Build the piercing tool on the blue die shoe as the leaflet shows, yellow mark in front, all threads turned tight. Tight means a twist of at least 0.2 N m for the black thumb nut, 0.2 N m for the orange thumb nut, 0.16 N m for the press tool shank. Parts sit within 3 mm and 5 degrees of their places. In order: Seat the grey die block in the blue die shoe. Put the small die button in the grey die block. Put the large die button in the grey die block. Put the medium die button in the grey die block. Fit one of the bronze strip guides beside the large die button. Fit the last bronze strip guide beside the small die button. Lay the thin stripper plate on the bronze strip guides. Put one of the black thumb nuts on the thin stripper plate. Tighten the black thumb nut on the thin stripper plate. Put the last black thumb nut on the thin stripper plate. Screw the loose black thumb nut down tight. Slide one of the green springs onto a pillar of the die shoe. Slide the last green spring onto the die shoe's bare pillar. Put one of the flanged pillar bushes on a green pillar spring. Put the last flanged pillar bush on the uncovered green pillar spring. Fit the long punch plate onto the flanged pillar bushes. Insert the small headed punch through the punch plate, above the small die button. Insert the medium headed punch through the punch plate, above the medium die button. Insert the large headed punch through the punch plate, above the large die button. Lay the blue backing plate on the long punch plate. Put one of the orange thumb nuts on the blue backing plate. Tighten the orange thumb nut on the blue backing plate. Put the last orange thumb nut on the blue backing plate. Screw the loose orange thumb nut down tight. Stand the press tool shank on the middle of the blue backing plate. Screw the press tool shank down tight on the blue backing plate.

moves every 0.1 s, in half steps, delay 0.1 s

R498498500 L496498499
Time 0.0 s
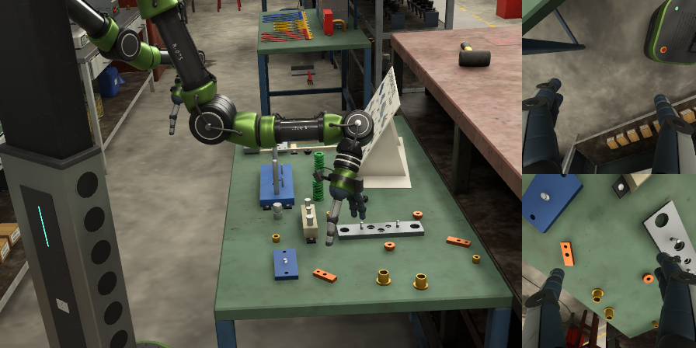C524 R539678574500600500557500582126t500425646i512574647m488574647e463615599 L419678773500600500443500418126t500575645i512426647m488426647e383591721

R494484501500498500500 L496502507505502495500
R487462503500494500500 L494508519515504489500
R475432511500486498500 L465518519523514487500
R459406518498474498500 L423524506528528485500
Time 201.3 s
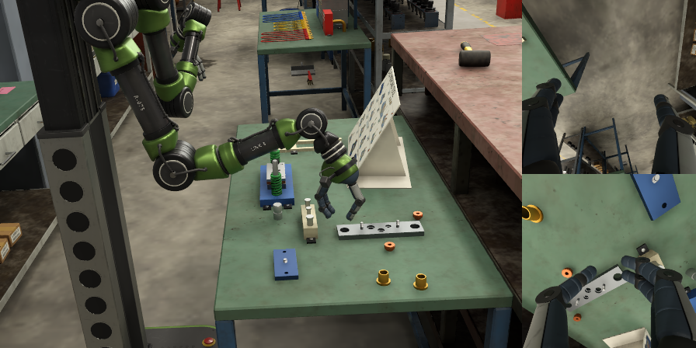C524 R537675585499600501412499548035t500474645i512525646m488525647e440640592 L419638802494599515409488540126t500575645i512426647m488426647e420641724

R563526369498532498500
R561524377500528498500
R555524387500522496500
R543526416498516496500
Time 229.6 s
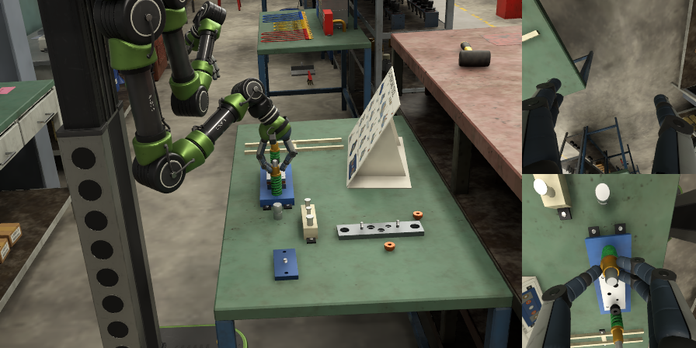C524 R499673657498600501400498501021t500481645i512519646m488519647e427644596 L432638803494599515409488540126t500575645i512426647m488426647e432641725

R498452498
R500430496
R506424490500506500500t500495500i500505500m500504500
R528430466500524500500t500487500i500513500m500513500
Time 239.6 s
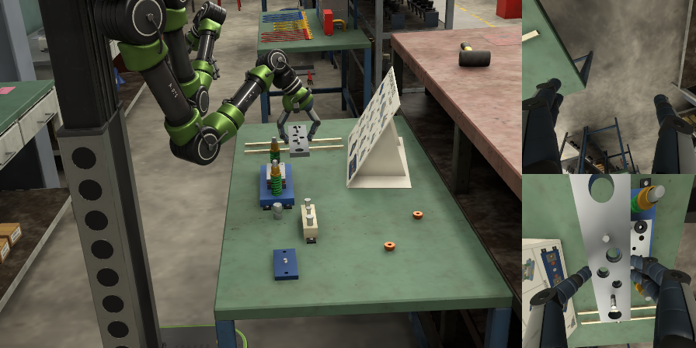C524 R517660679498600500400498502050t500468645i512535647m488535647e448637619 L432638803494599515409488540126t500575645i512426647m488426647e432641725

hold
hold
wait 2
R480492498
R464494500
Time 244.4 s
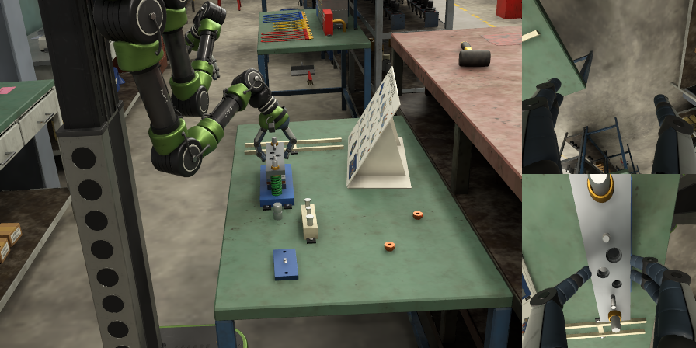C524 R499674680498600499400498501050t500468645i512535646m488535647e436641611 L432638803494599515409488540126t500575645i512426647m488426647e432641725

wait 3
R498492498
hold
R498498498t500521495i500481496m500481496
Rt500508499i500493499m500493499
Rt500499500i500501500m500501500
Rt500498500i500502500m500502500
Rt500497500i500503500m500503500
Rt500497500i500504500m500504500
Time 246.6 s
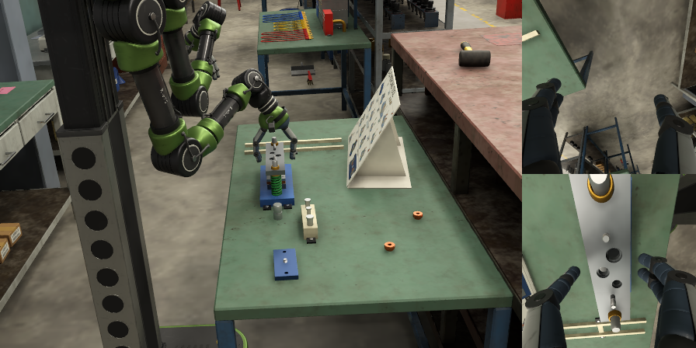C524 R499674680498600499400498501093t500444648i512554649m488554649e437641611 L432638803494599515409488540126t500575645i512426647m488426647e432641725

Rt500485497i500515497m500515497
Ri500507498m500507498
Rm500504499
hold
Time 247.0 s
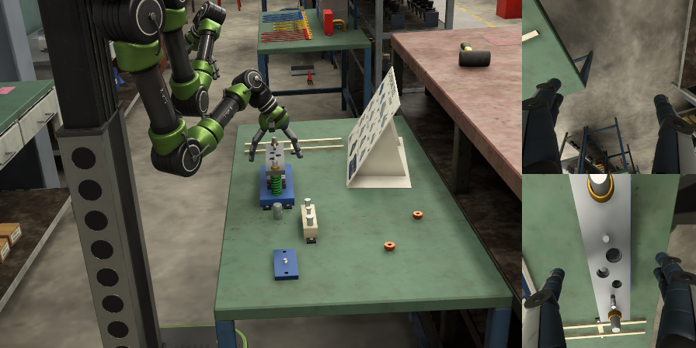C524 R499674680498600499400498501126t500425645i512573646m488574646e437641611 L432638803494599515409488540126t500575645i512426647m488426647e432641725

R498492498
R498476496
R498466478500498500500t500508500i500492500m500492500
R499466444500492500500t500512500i500487500m500488500
R499474406500488500500t500512500i500488500m500489500
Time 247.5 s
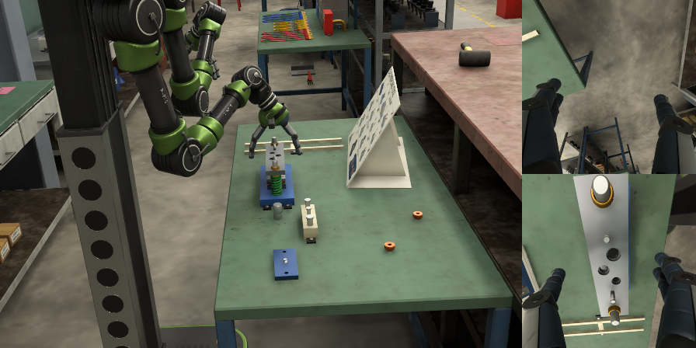C524 R499671679498600499400498501126t500427646i512571647m488572647e437641611 L432638803494599515409488540126t500575645i512426647m488426647e432641725

R497486376500486498500t500511500i500489500m500489500
R498496360t500511500i500488500m500489500
R504506354500498498500t500511500i500488500m500489500
R518514358500510500500t500511500i500488499m500489500
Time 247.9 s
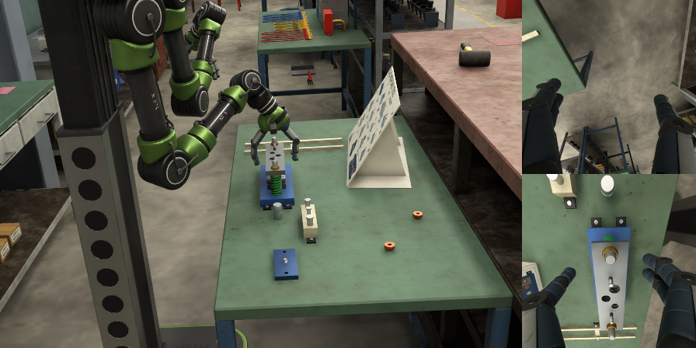C524 R499668658499600500400499494092t500444646i512553647m488554647e430644599 L432638802494599515409488540126t500575645i512426647m488426647e432641725

R536522366500528500500t500511496i500488493m500489496
R556528373500544498500t500511492i500488489m500489492
R571532381498558498500t500513485i500488486m500487485
R575534387498564498500t500512487i500489490m500488487
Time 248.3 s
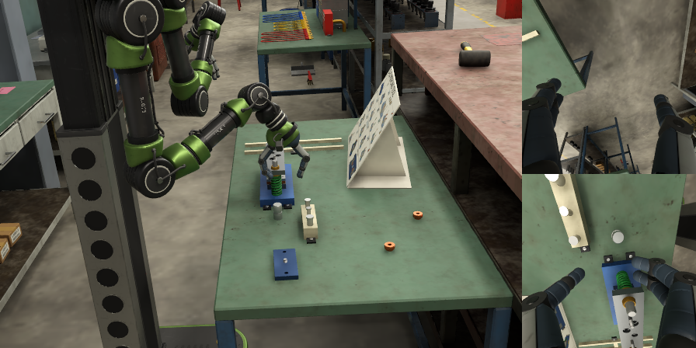C524 R506672635499600501401499511062t500459640i512536638m488539641e422644591 L432638803494599515409488540126t500575645i512426647m488426647e432641725

R571534395498566498500t500511492i500490495m500489492
R559536411498556498500t500511497i500491498m500490497
R539536436498540498500t500505498i500497499m500496499
R522532462498524498500t500502500i500498500m500498500
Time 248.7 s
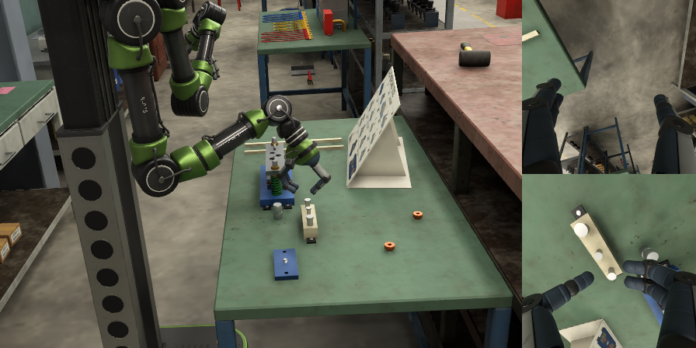C524 R517677620499600501409499542037t500472630i512525631m488527631e425644593 L432638803494599515409488540126t500575645i512426647m488426647e432641725

R508520482t500503499i500498500m500498500
Rt500509496i500493498m500494498
Rt500501500i500499500m500499500
Rt500504499i500496499m500496499
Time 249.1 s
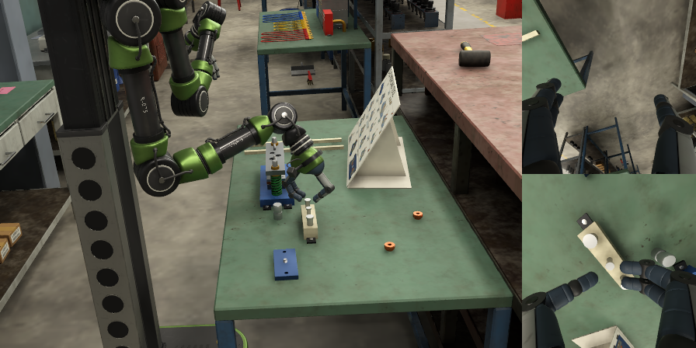C524 R520681615500600500414500551025t500479627i512520630m488522629e426644593 L432638803494599515409488540126t500575645i512426647m488426647e432641725

Rt500497502i500502501m500501501
hold
Rm500501501
Rt500499501
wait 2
R500516498t500501500i500499500m500499500
R500532498t500503498i500498499m500498499
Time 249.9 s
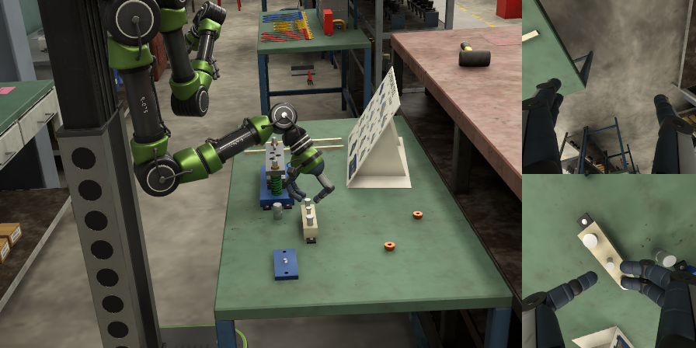C524 R520682615500600500414500551028t500477629i512522630m488522631e426644593 L432638803494599515409488540126t500575645i512426647m488426647e432641725

R498542498t500501500i500499500m500499500
R498538498t500503499i500498499m500498499
R496526498t500499501i500501501m500500501
Rt500501500i500499500m500499500
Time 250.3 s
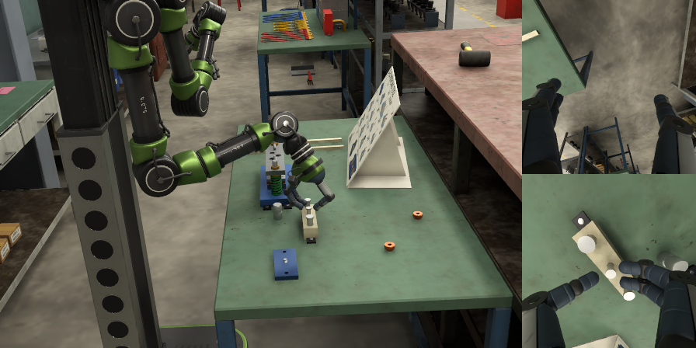C524 R520688615500600500414500551024t500479629i512520630m488520630e425644593 L432638803494599515409488540126t500575645i512426647m488426647e432641725

Rt500500501i500500501
R498500498
Rt500503500i500496500m500496500
Rt500505500i500495500m500495500
Rt500505500i500495500
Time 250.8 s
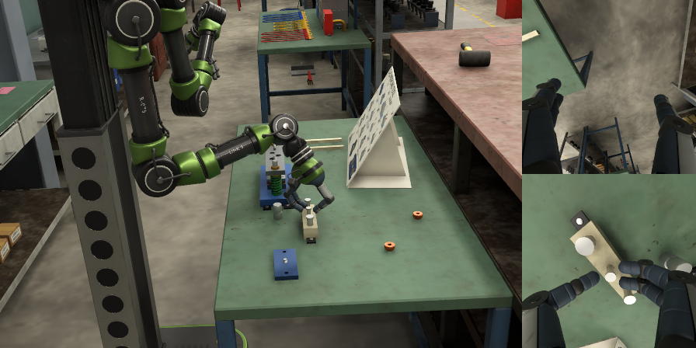C524 R520689615500600500414500551023t500480629i512520631m488519630e425644593 L432638803494599515409488540126t500575645i512426647m488426647e432641725

Rt500505500i500495500m500495500
Rt500505500i500495500m500495500
R498498498t500505500i500495500m500495500
Rt500505500i500495500m500495500
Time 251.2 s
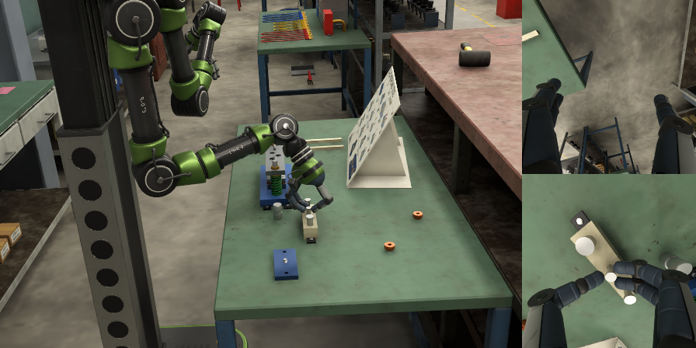C524 R520689615500600500414500551010t500486629i512513631m488513630e425644593 L432638803494599515409488540126t500575645i512426647m488426647e432641725

Rt500499500i500495500m500498500
Rt500501499i500499499m500499499
Rt500504497i500499498m500498498
Rt500506497
